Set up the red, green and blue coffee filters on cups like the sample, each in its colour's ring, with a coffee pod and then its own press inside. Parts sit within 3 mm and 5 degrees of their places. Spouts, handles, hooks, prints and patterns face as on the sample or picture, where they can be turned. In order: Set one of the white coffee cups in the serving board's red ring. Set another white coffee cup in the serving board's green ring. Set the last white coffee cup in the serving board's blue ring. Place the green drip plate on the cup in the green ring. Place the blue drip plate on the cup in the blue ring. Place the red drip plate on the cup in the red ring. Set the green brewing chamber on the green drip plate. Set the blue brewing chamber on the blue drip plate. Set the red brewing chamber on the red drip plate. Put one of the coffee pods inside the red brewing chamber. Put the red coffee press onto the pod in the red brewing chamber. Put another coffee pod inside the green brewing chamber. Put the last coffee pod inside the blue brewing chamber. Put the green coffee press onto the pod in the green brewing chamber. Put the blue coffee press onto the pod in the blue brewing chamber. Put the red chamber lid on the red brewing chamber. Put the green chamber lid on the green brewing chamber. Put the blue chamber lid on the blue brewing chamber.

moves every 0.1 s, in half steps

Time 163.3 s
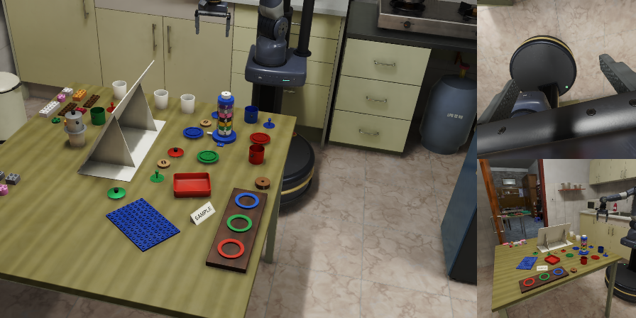C534 R484696758500600499401500511110e540619818

hold
R500496500
R500486500e500488500
R500474500e500474500
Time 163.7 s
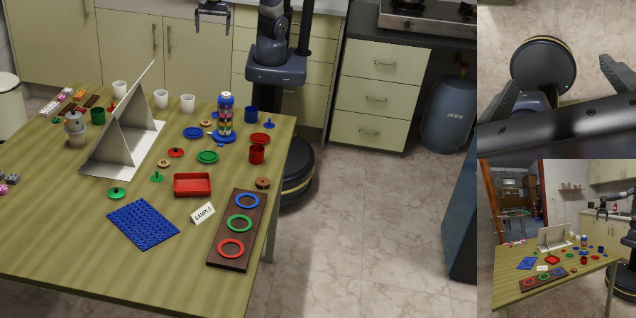C534 R484694758500600500401500511110e540618818

R500464502e500462500
R500456502e500458500
R500446500e502456502
R500452500e500458500
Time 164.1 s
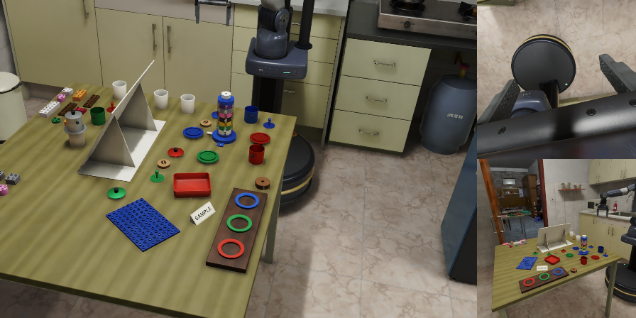C534 R484683758500600499401500511110e540609818

R500454500e500458500
R500462500e500460500
R500462500e500460500
R500460502e500460500
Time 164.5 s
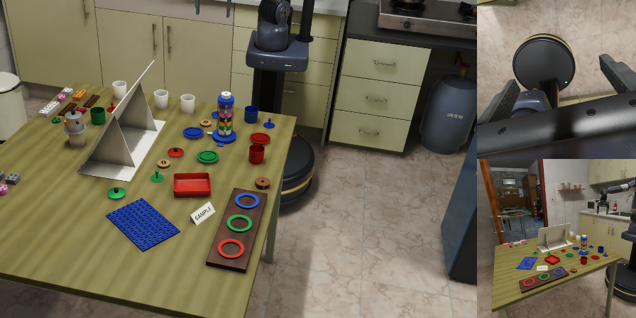C534 R484674758500600500401500511110e540600818

R500458502e500458500
R500458500e500458500
R500460500e500458500
R500458500e500458500
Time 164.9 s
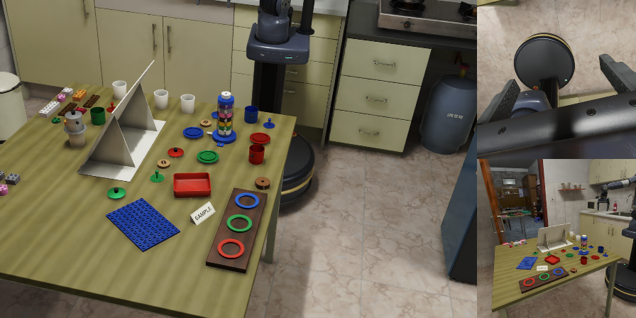C534 R485665758500600499401500511110e540591818

R500458500e500458500
R500460500e500458500
R500460502e500458500
R500462502e500458500
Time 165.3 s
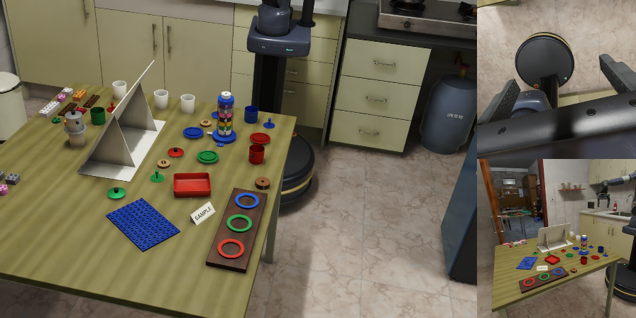C534 R484657758500600499401500511110e540582818

R500472500e498460498
R500484500e498474498
hold
hold
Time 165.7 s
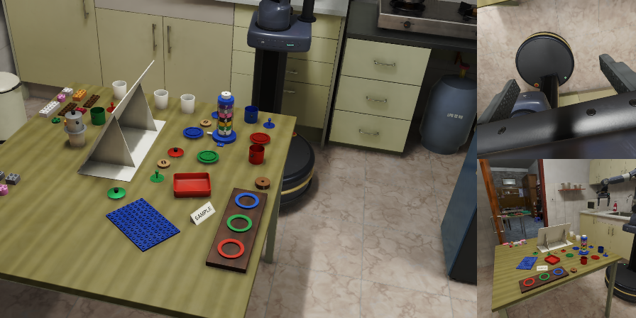C534 R485653758500600500401500511110e540576818

hold
B507498492
B521493477
B535488462
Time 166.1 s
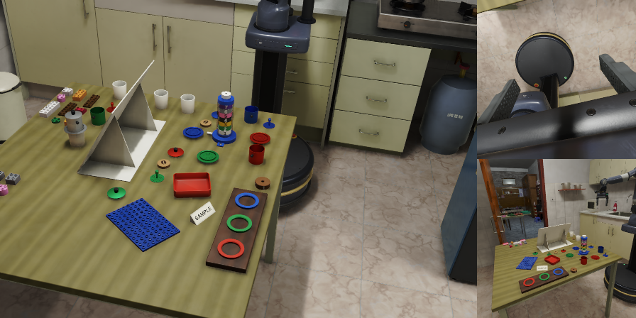C534 R478653756500600499401500515110e538576815

R494502493 B545484451
B550482445
B551481444
B544484451
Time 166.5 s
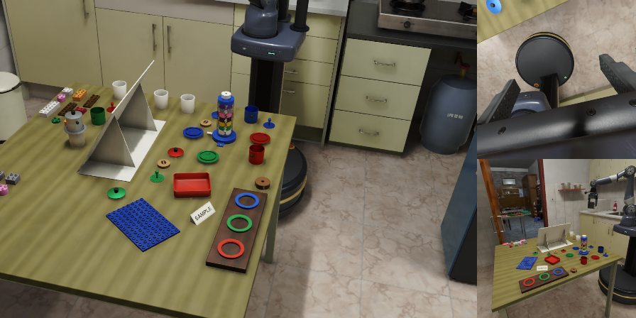C534 R453653748500600500405500531110e523576797

B533488463
B519494478
hold
hold
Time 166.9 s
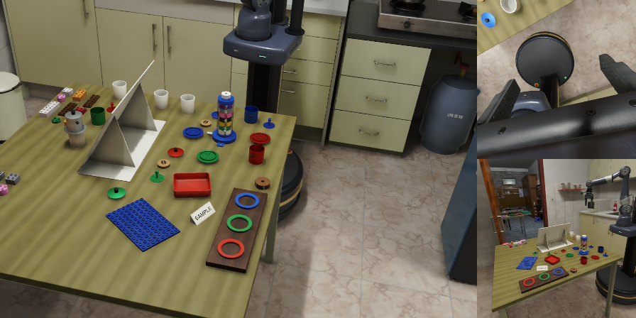C534 R445653747500600500407500537110e515576791

hold
hold
hold
hold
hold
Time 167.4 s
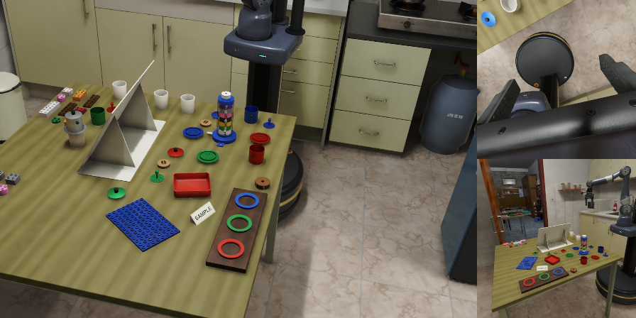C534 R446653747500600500407500536110e515576791

R482500494500502500466
R460500484500506500500
R433502474500508500500
R413500468500510500500
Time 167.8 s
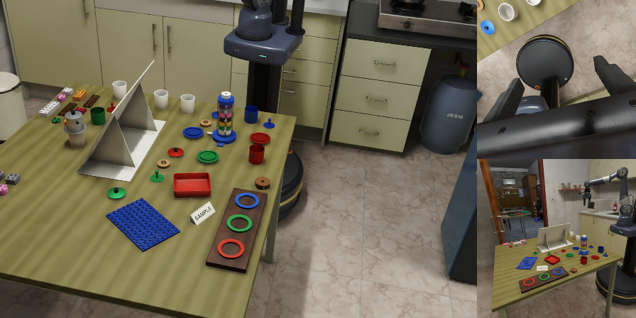C534 R437653744500600500408500540092e508578787

R402500462500512500500
R401502460500514500500
R404502462500512502500
R402504462500512502500
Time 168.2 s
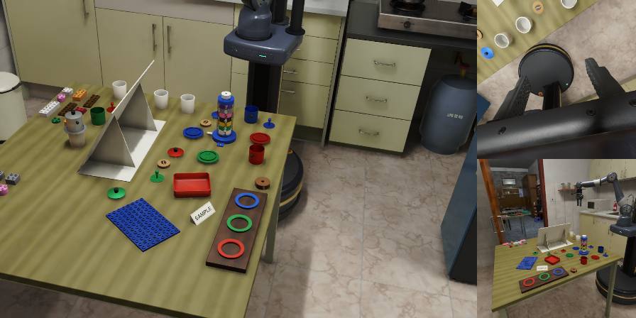C534 R415653735500600500412500548076e488587776

R411520466498512500500
R420542470498514500500
R442568478500512502500
R462590484500512502500
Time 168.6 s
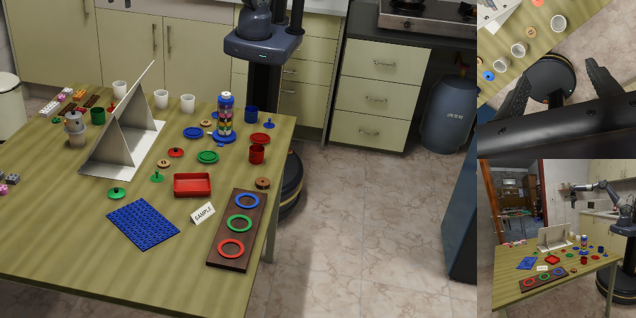C534 R398662728501600500418500557076e472601768

R477598491498512502500
R487604497498512502500
R494604499500512500500
R496602499500514500500
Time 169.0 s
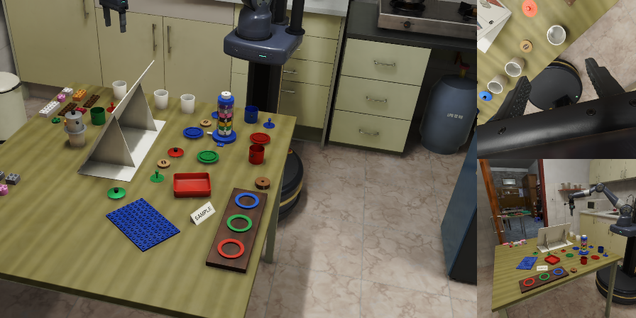C534 R394685727500600500423500564076e466608766

R498604500498514502500
R500602502498512502500
R502604502500512500500
R502604502500512500500
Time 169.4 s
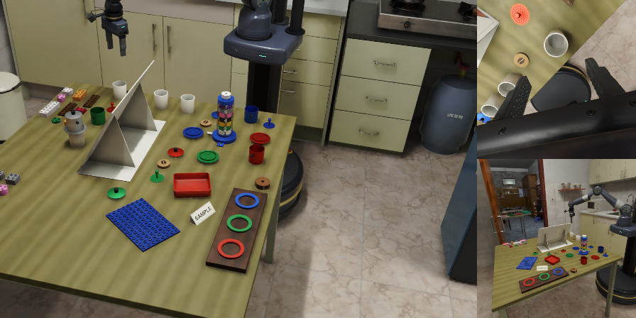C534 R393709727500600500430500572076e461615763

R502604502500512500500
R502598502500512500500
R502576502500508502500
R502550502498506502500
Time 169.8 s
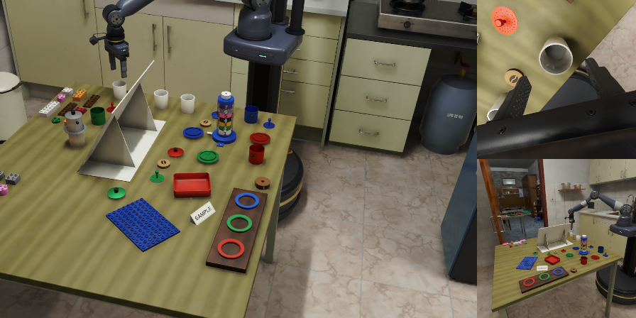C534 R393730727500600500436500577076e455626760

R502524502
hold
hold
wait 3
R502496502
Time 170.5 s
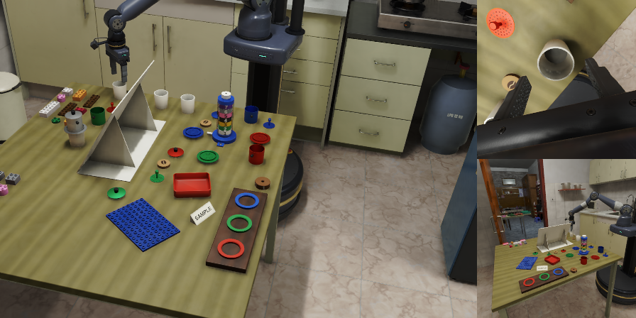C534 R393733727499600499438500578076e455627760

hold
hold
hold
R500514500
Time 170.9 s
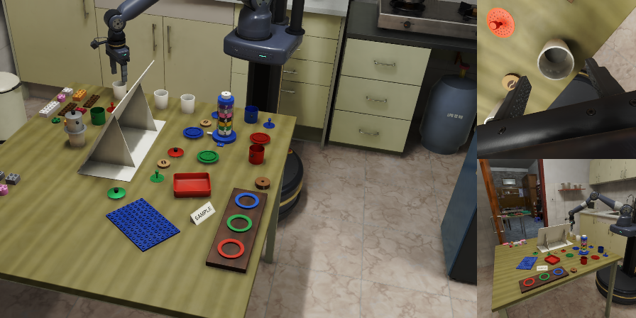C534 R393733727499600499437500578076e455627760

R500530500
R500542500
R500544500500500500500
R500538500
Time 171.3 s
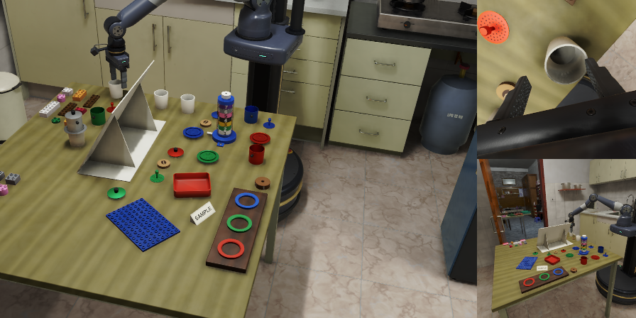C534 R392740727498600500438499578076e453632759

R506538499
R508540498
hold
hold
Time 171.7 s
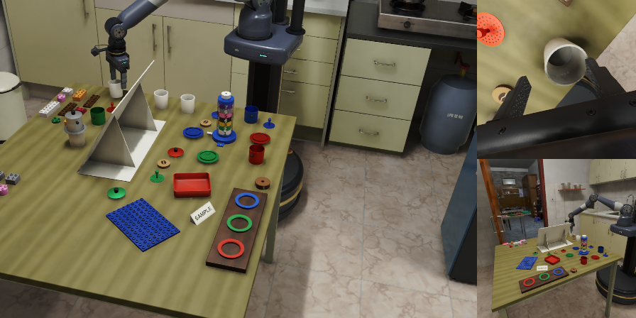C534 R392740727496600503438495578076e453633758

hold
R511524494
R511510494
R507496496
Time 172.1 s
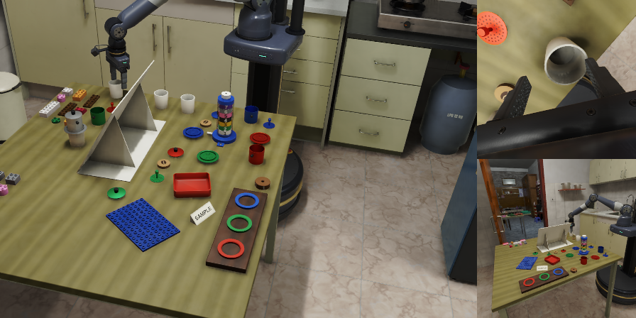C534 R392740726497600502438497578076e453632758

R504484499
R498470502
R491464504
R485472507
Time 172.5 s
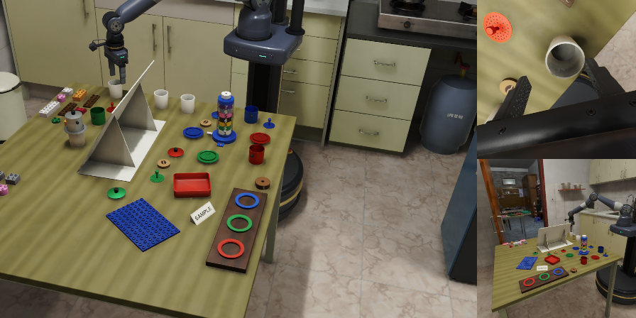C534 R392735727499600500438500578076e454630760

R483482508
R489490506
hold
hold
hold
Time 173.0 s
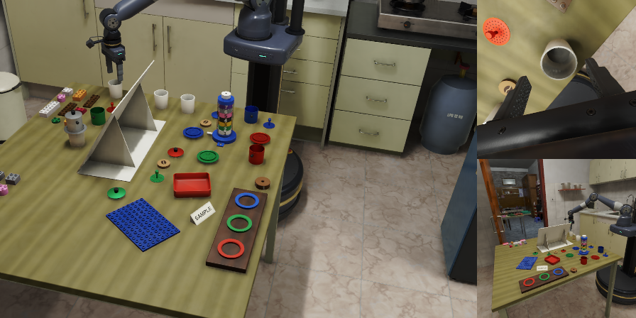C534 R389733728500600500438500578076e453630761

R500514502
R497532505
R497542505
R498546502
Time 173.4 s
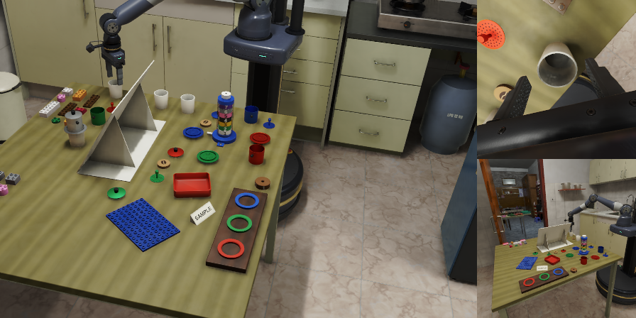C534 R388739728500600500438500578076e451634760

R500536502
R500524502
R500512502500500500500
R502504502
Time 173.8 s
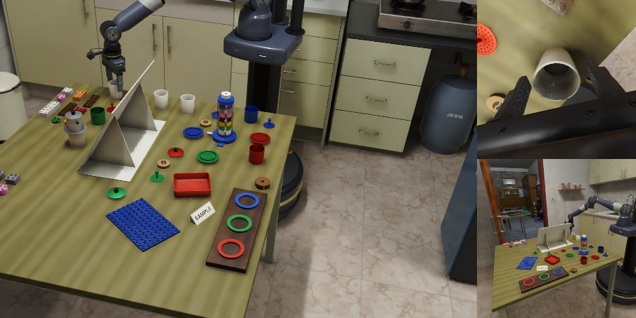C534 R388745729500600500438500578076e450638760

hold
hold
R502498502500500500477
hold
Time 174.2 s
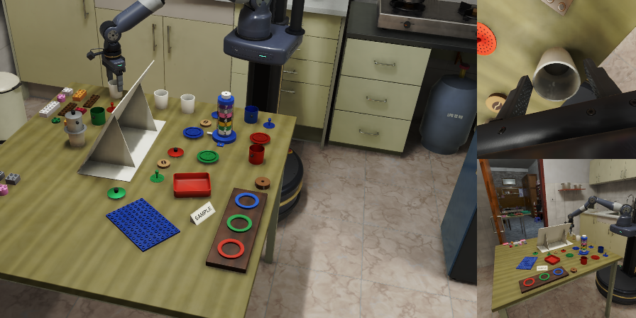C534 R388745729500600500438500578067e450638760

hold
hold
hold
hold
R502486500
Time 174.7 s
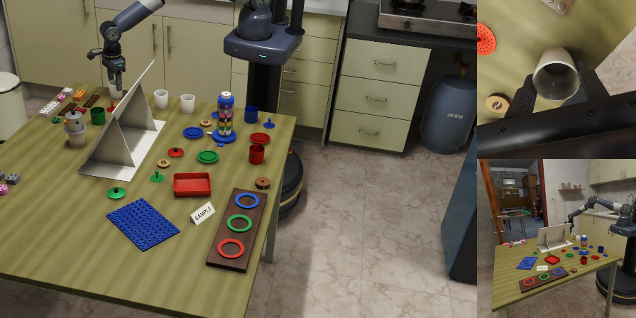C534 R388745729500600500438500578055e450638760

R502466500
R516446500500498500500
R543430499500492500500
R571432497500488500500
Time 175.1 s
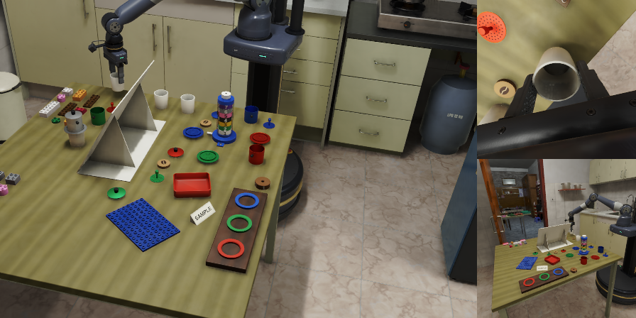C534 R392735728500600500435500576055e454628761

R593448496500488500500
R608466497500488500500
R612478496500488500500
R610486496500488500500
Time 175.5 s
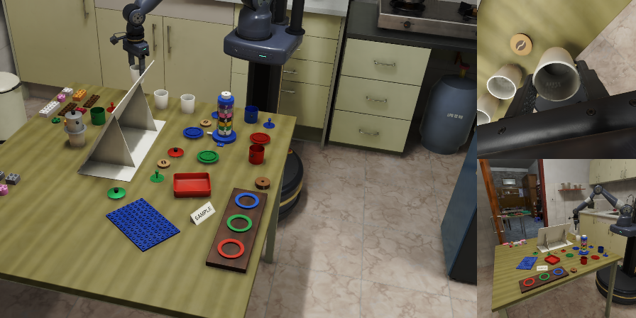C534 R411727727499600500429500571055e466611760

R612490496500486500500
R612494496500488498500
R612496496502488498500
R609498493500488500500
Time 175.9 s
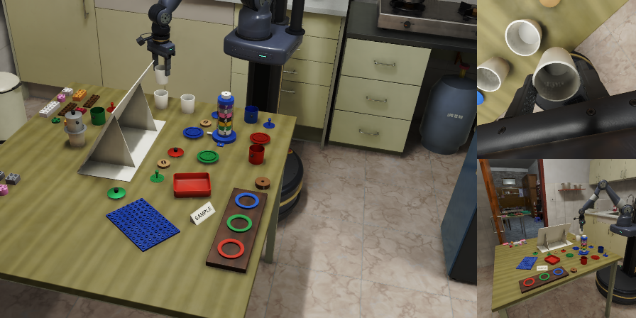C534 R439726726500600500422500563055e479600759

R610498490500488500500
R610498488500488498500
R610500486500486498500
R607500483500488498500
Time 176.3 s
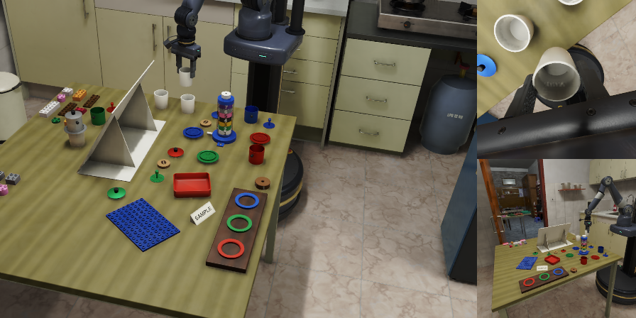C534 R460726724499600500417500556055e491595756

R608498478500488498500
R609498474500488500500
R606498471500488500500
R604500469500488498500
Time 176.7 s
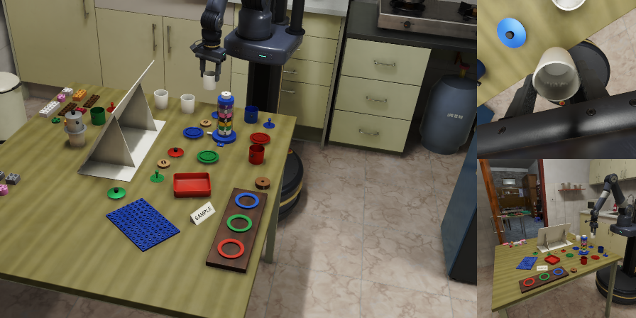C534 R487726718499600500412499547055e504592751

R603500465500486498500
R602500461500486498500
R602498459500488498500
R601498455500488498500
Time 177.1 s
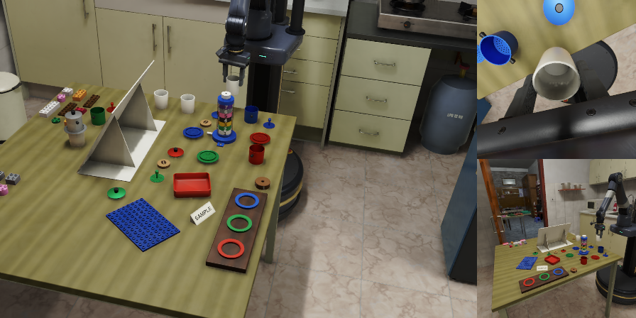C534 R510726710500600500408500538055e517592746

R598500452500488500500
R595500448500488500500
R597500446500488498500
R597500446500488498500
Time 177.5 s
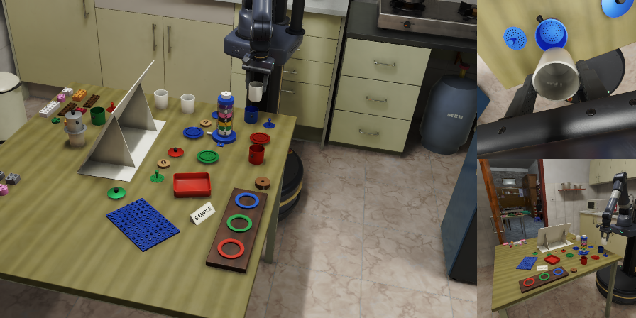C534 R532726699499600501404499529055e530595741

R594500445498488498500
R595502446498488498500
R593504447500488498500
R593506447500488498500
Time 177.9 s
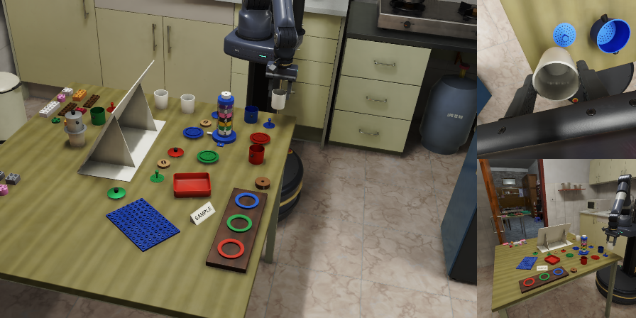C534 R554727686500600500402500520055e542601736

R591508447500488500500
R578514456500488500500
R557518469500492498500
R529516483498496498500
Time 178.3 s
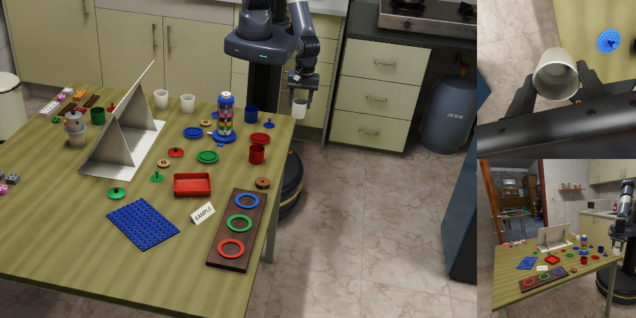C534 R571730677500600501401500512055e551610731

R509506494
hold
hold
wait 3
R497498503
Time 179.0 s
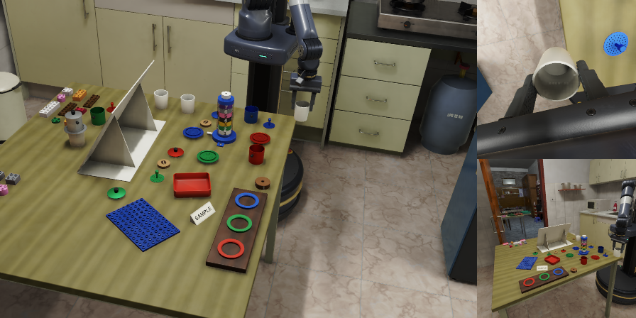C534 R572731676500600500401500511055e552611730

hold
hold
hold
B499502499
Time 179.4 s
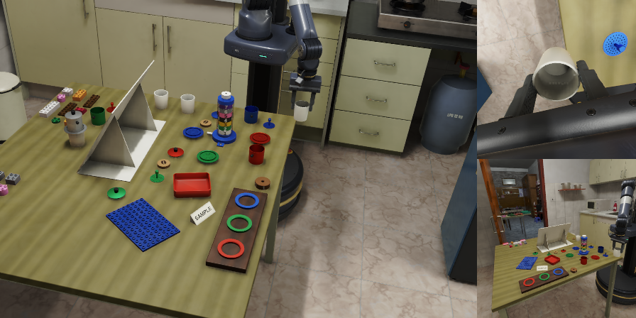C534 R572731676500600500401500512055e552611730

B498506496
B497513491
B495520486
B493527482
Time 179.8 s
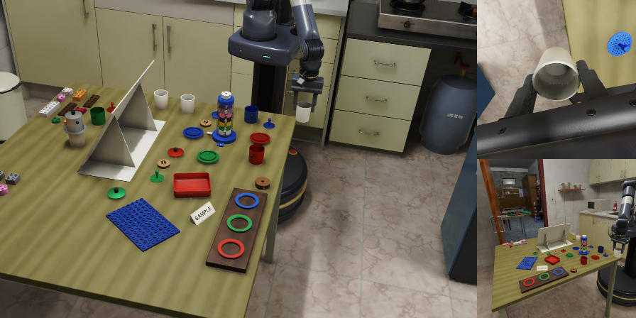C534 R574731674500600500401500515055e555611729

B491534478
B490540473
B489545469
B487550466
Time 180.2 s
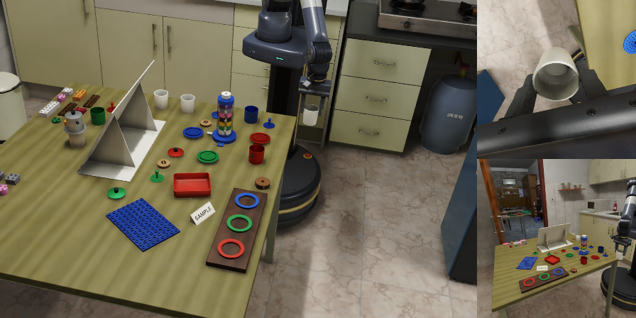C534 R581731668500600500403500523055e566611725

B486554464
B486559460
B486562458
B485565456
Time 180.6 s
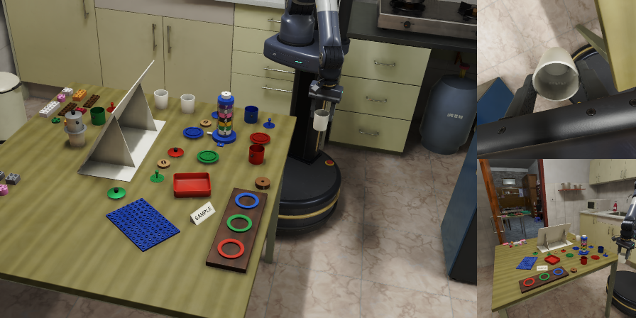C534 R589731659500600500406500535055e581611717

B484567455
B484569453
B484570453
B484568454
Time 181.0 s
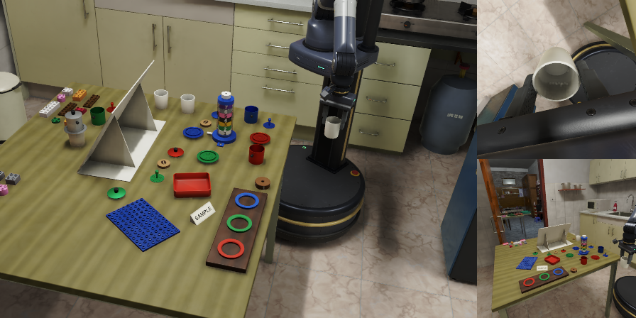C534 R598731647500600500412500548055e598611706

B483569453
B484567454
B485565456
B485563458
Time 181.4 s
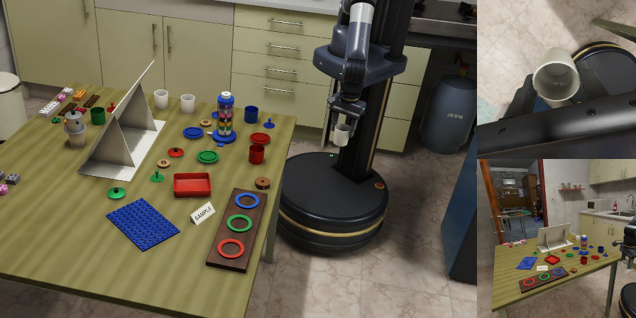C534 R604731635500600500420500560055e612611693

B486558461
B487555463
B488550466
B488546469
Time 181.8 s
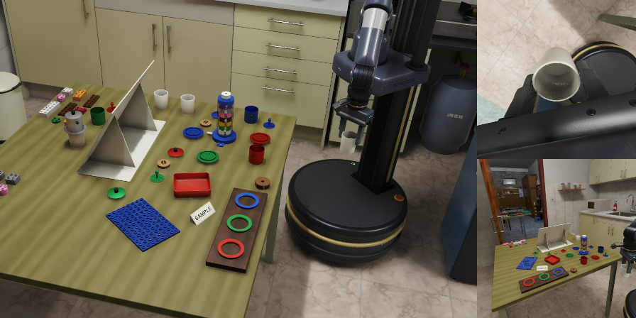C534 R608731624500600500427500568055e623611681

B490540473
B491533477
B493527482
B495521486
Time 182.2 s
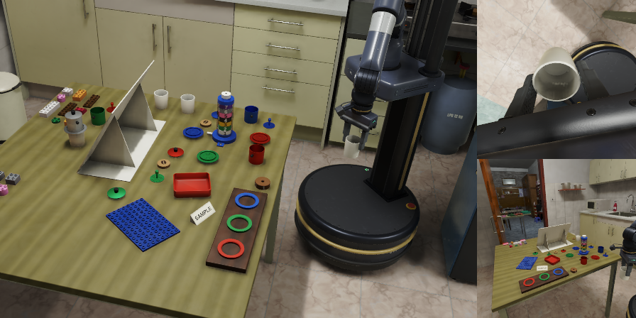C534 R609731618500600500432500573055e629611672

B496514490
B498507495
B501504498
B505509498
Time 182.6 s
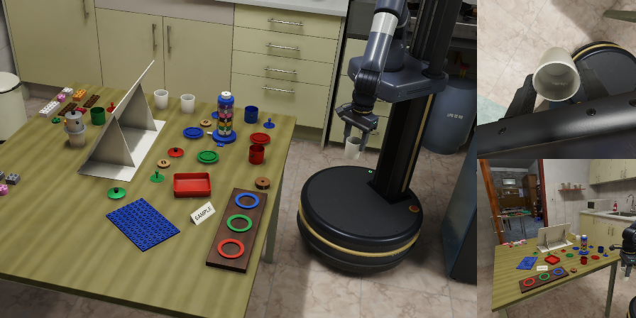C534 R609731616500600500433500574055e630611670

B510519496
B516530494
B520538491
B524545489
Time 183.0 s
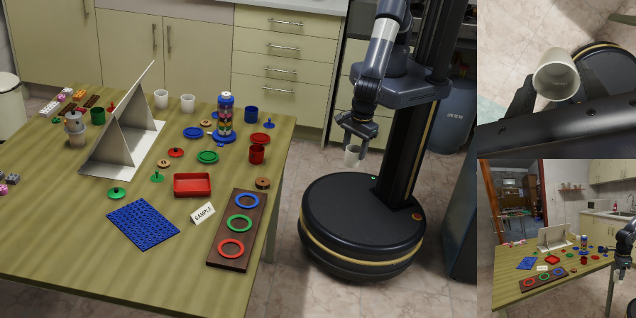C534 R606731601500600500434500575055e628611657

B527550489
B529554488
B530557487
B531558486
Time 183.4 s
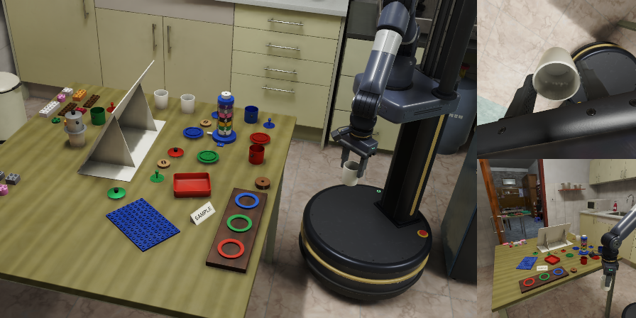C534 R600731576500600500437500578055e625611632

B531558486
B530555487
B527551488
B524545490
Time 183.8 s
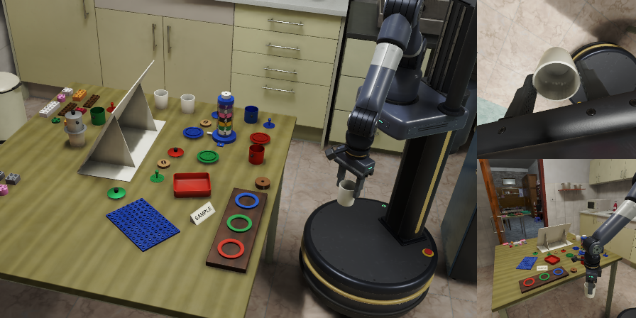C534 R593731552500600500440500580055e620611607

B520538491
B515529493
B510520495
B506510498
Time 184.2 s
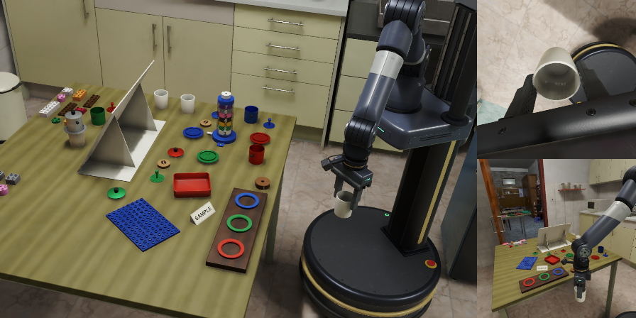C534 R589731541500600500442500581055e617611592

B505504499
B510505496
B520511491
B531517486
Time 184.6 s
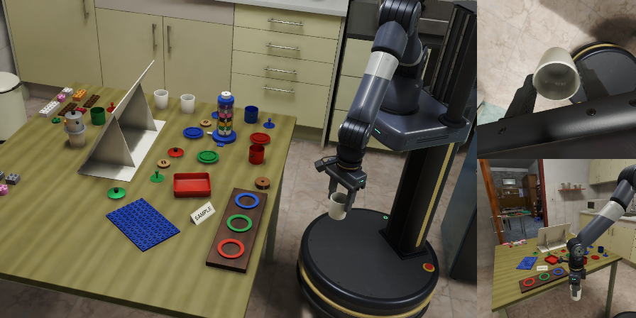C534 R583731537500600500443500582055e612611588

B540521482
B547524479
B552527476
B556529474
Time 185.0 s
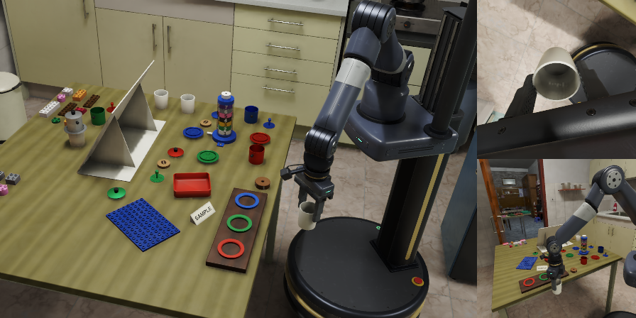C534 R558731525500600500449500586055e592611575

B556529474
B555528475
B552527477
B547524479
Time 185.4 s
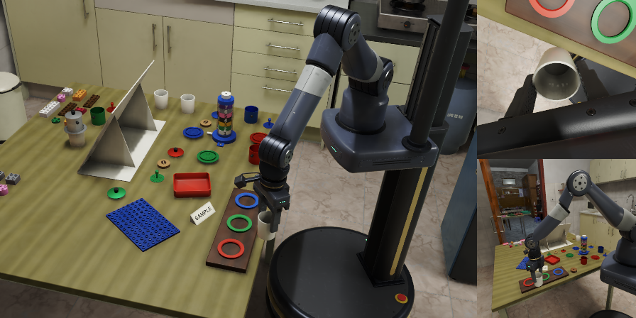C534 R530731513500600500456500590055e567611561

B540520482
B531516486
B520511491
B510506495
